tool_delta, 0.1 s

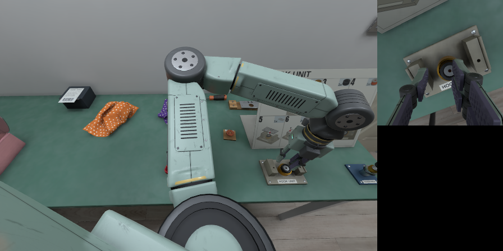R 342 466 234, 1 100 2, 92 0 -40, 33. Base. Head 22 50. Camera 1325, 0 77 64, 100 0 0

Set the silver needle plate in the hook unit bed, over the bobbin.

R513453487500502506540 B500500500 E500500
